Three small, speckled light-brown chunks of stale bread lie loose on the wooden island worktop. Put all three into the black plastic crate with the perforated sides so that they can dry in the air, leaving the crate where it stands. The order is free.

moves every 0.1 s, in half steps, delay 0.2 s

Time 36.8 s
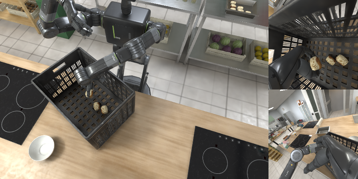C560 R451636416585552496492505400096t515488623i521606624m504606625r487607622l472604602e373678452 L429741378488592462508462408048t515487624i524424626m506424625r490458557l478459552e502667405

L485602517488492494500
L487588514488494496500
L492566512490496496500
L496544508t501493499i499504499
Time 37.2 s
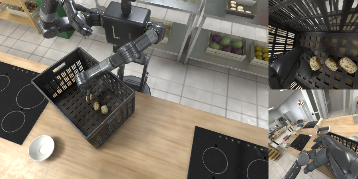C560 R451636416585552496492505400096t515488623i521606624m504606625r487607622l472604602e373677452 L425763381495588454513455412048t515487624i524424626m506424625r490458557l478459552e493677406

L500520504496500498500
L502506504498500500500
hold
L504498500
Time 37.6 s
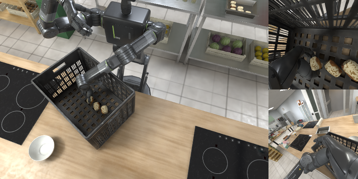C560 R451636416585552496492505400096t515488623i521606624m504606625r487607622l472604602e373677452 L423772382497587450513451414048t515487624i524424625m506424625r490458557l478459552e489683407

hold
Lt500496500i500502500m500501500
Lt500501500i500499500m500499500
hold
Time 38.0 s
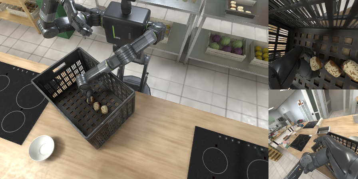C560 R451636416585552496492505400096t515488623i521606624m504606625r487607622l472604602e373677452 L424772382497587450513451414048t515487624i524424625m506424625r490458557l478459552e489683407

Lt500502500i500498500m500498500
Lt500502500i500498500m500498500
Lt500503500i500497500m500497500
Lt500505500i500492500m500492500r500500502l500500502
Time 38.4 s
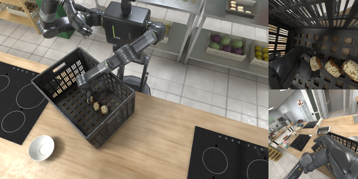C560 R451636416585552496492505400096t515488623i521606624m504606625r487607622l472604602e373677452 L424772382497587450513451414052t515489624i524422625m506422625r490458557l478459552e489683407

Lt500503500l500500503
Lr500501506l501502505
Li500498500m500498500l501502504
Lr500500503
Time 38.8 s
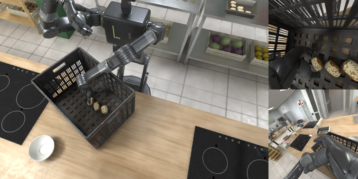C560 R451636416585552496492505400096t515488623i521606624m504606625r487607622l472604602e373677452 L424772382497587450513451414064t515493624i524415625m507415625r490458560l478459555e489683407

Lr500500502l500500502
L504482500502500502500r500500502
L504456496504500502500
L508426492506500504500r500501501
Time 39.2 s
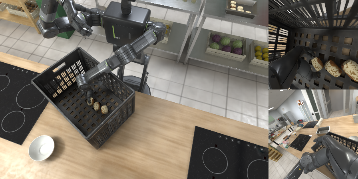C560 R451636416585552496492505400096t515488623i521606624m504606625r487607622l472604602e373677452 L424772382497587450513451414065t515494624i524414625m507414625r490459564l478461559e489683407

L510406490508500506500
L514394488510500508500
L514390488510500508500
L516388487510500508500
